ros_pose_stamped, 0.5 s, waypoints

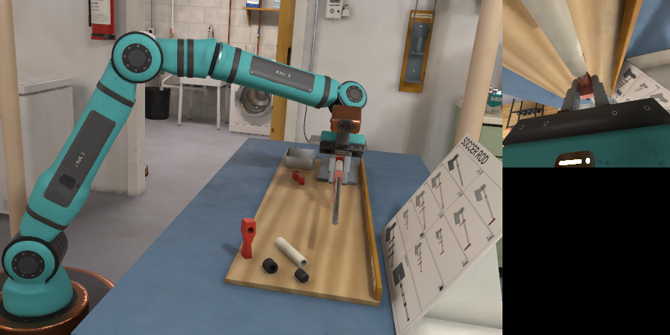R 823 183 900, 3 -57 -82, 100 6 0, 22. Camera 881 -1003 1264, -22 93 -29, 97 25 6
pose: {position: {x: 0.8235, y: 0.1827, z: 0.8999}, orientation: {x: 0.653, y: 0.696, z: -0.206, w: 0.217}}
gripper: {position: 0.0224}

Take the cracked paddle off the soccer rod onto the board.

pose: {position: {x: 0.8353, y: -0.0266, z: 0.9002}, orientation: {x: 0.653, y: 0.695, z: -0.207, w: 0.218}}
gripper: {position: 0.0004}
